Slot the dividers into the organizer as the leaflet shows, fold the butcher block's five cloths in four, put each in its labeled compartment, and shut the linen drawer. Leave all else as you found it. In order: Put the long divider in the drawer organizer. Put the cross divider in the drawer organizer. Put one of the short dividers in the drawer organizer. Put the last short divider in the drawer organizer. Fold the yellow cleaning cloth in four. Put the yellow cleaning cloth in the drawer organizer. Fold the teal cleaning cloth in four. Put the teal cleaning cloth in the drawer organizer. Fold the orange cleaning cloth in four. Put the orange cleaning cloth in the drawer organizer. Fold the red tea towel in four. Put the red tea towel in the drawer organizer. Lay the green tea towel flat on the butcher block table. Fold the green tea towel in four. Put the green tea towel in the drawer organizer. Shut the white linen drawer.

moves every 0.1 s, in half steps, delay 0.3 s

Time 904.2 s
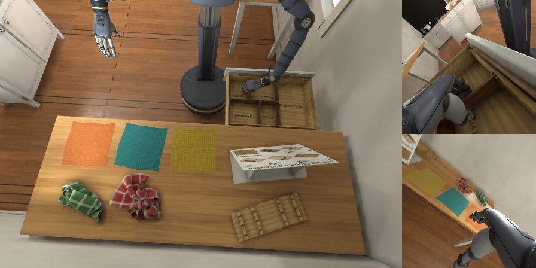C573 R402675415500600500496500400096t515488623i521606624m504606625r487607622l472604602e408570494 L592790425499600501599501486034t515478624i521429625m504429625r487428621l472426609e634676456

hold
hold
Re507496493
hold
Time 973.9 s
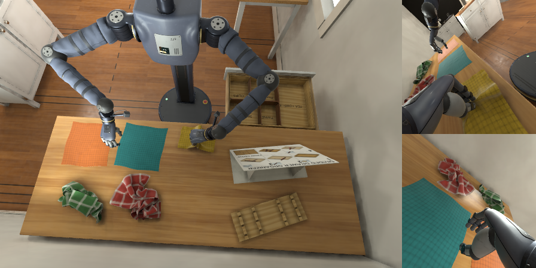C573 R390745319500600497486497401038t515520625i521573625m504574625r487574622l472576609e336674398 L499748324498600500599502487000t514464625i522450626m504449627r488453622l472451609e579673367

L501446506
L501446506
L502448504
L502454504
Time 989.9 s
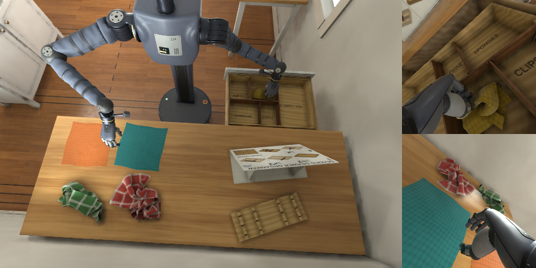C573 R390745319500600497486497401038t515520625i521573625m504574625r487574622l472576609e337673397 L618785415501597526505474596000t514463625i522450625m503449627r488453622l472451609e556730468

L499514497491500499500
L499510497493500500500
L500510500494500501500
L500508500
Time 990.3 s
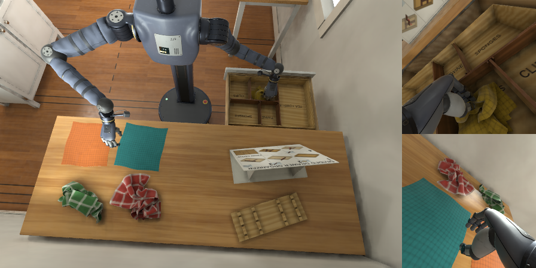C573 R390745319500600497486497401038t515520625i521573625m504574625r487574622l472576609e337673397 L618791413501599515506485599000t514463625i522450625m503449627r488453622l472451609e554733466

L501506498497500501500
hold
hold
hold
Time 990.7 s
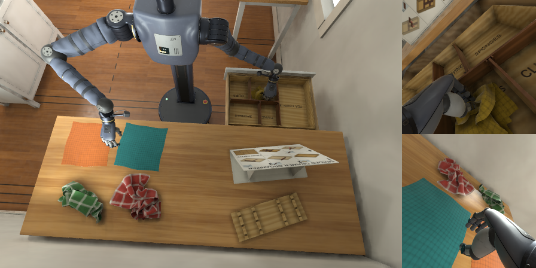C573 R390745319500600497486497401038t515520625i521573625m504574625r487574622l472576609e337673397 L618793412501599511506489599000t514463625i522450625m503449627r488453622l472451609e553734466

hold
L499492504
L500482507
L501472513497500501500
L502462516
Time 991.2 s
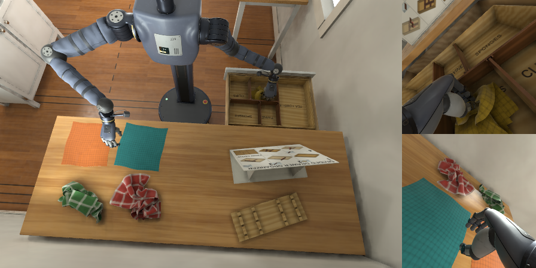C573 R390745319500600497486497401038t515520625i521573625m504574625r487574622l472576609e337673397 L618793412500599510506490599000t514463625i522450626m504449627r488453622l472451609e553734465

L499454519497500501500
L501446520496500499500
L502440523
L502436526497500501500
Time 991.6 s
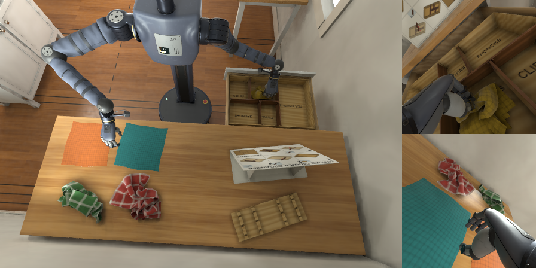C573 R390745319500600497486497401038t515520625i521573625m504574625r487574622l472576609e337673397 L618786415500600509506491599000t514463625i522450626m503449627r488453622l472451609e552732468

L502434526496500502500
L501436527494500501500
L501436527e500484517
L503436528497500501500
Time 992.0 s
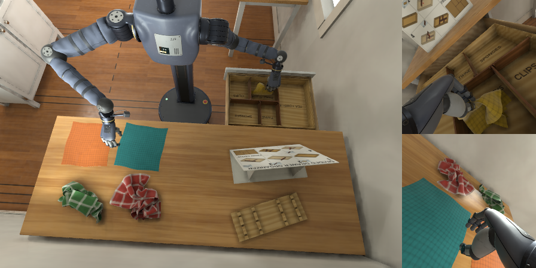C573 R390745319500600497486497401038t515520625i521573625m504574625r487574622l472576609e337673397 L618773420501600506506494600000t514463625i522450626m503449627r488453622l472451609e552728474

L503436528
L503436528497500501500
L502436530497500501500
L502436530497500501500
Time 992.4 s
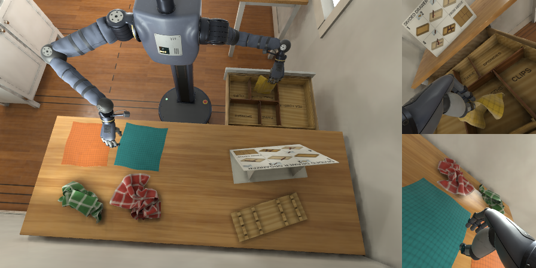C573 R390745319500600497486497401038t515520625i521573625m504574625r487574622l472576609e337673397 L619759426500600503506497600000t514463625i522450626m503449627r488453622l472451609e552724478

L502440530497500501500
L502446533
L503458543499500502500
L503470553
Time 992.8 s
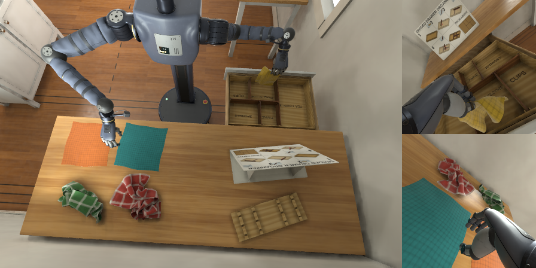C573 R390745319500600497486497401038t515520625i521573625m504574625r487574622l472576609e337673397 L619745432501600501506499600000t514463625i522450626m503449627r488453622l472451609e554719483

L503484560
L504494565
L503500567500500500500
L504504565
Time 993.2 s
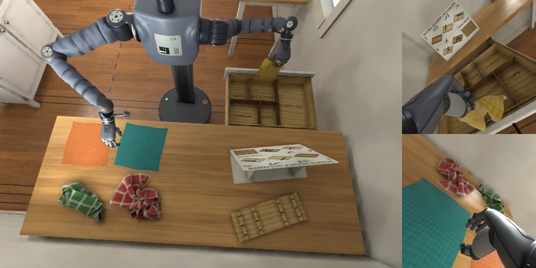C573 R390745319500600497486497401038t515520625i521573625m504574625r487574622l472576609e337673397 L620737443500600500506500600000t514463625i522450626m503449627r488453622l472451609e554713488

L503514553503500499500
L503526536507500500500
L501540510513500499500
L499550490517500500500
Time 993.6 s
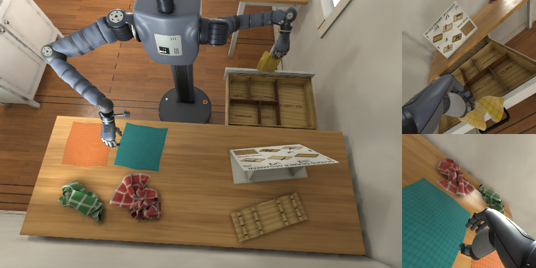C573 R390745319500600497486497401038t515520625i521573625m504574625r487574622l472576609e337673397 L620738457500600500505500600000t514463625i522450626m503449627r488453622l472451609e551711491

L497554472520500499500
L498552463521500497500
L499550456523500498500e507522483
L498550453523500498500
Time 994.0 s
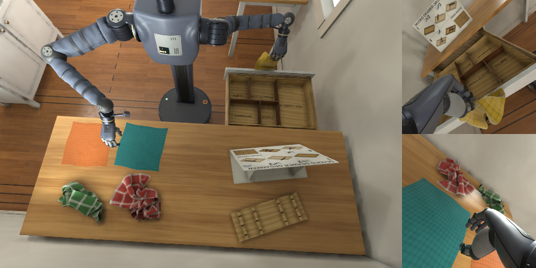C573 R390745319500600497486497401038t515520625i521573625m504574625r487574622l472576609e337673397 L620747457500599510505490599000t514463625i522450626m503449627r488453622l472451609e550712490

L497548450523500498500
L496546449520500499500
L496540452517500500500
L497536455516500498500
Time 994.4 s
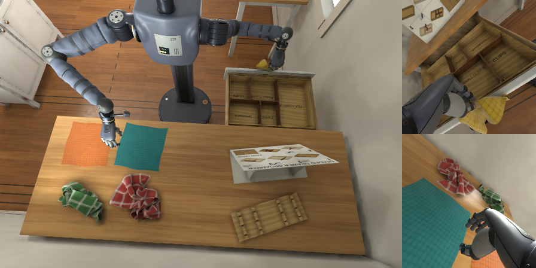C573 R390745319500600497486497401038t515520625i521573625m504574625r487574622l472576609e336673397 L620758449501596527505473596000t514463625i522450625m503449627r488453622l472451609e552716487

L498530463511500498500
L500522468507500500500
L500516476504500501500
L498512482503500499500
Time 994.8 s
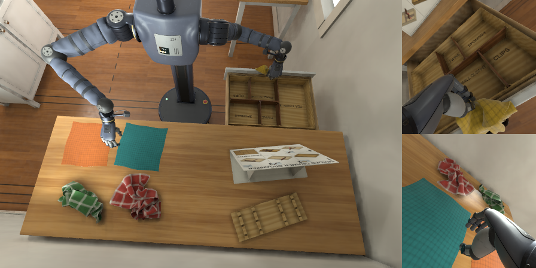C573 R390745319500600497486497401038t515520625i521573625m504574625r487574622l472576609e336673397 L619767438502592540505460592000t514463625i522450625m503449627r488453622l472451609e557719482

L498508492
hold
hold
hold
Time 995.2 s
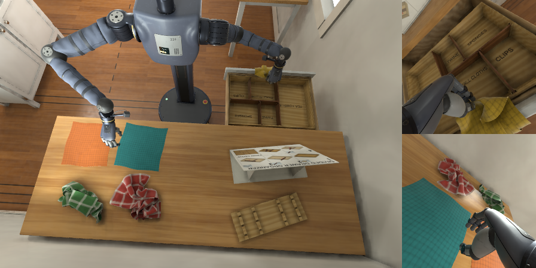C573 R390745319500600497486497401038t515520625i521573625m504574625r487574622l472576609e336673397 L619769434502591542505458591000t514463625i522450625m503449627r488453622l472451609e558720480

hold
L499492497497500501500
L499482494493500500500
L500474493490500501500
L500468493487500501500
L501460488484500502500
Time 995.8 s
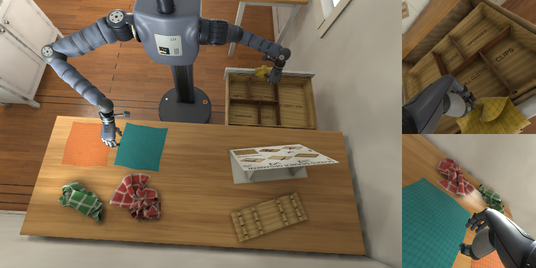C573 R390745319500600497486497401038t515520625i521573625m504574625r487574622l472576609e336673397 L619768434502591541505459591000t514463625i522450625m503449627r488453622l472451609e558720480

L499456487483500500500
L498448484478500500500
L498442482477500502500
L496438473476502503500
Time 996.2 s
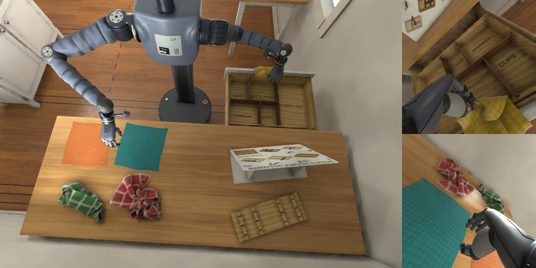C573 R390745319500600497486497401038t515520625i521573625m504574625r487574622l472576609e336673397 L619762432501595533505467594000t514463625i522450625m503449627r488453622l472451609e558720480

L495434465477504502500e512504486
L491432456480506501500
L489434449483508503500
L486438442488512504500
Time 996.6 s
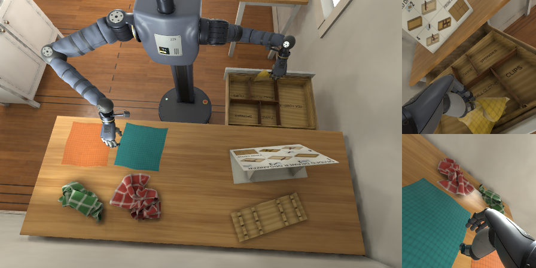C573 R390745319500600497486497401038t515520625i521573625m504574625r487574622l472576609e336673397 L618750427501599517506483598000t514463625i522450626m503449627r488453622l472451609e558720480

L481444434492514502500
L478452429493516500500
L473462426494518501500
L465474423496520502500
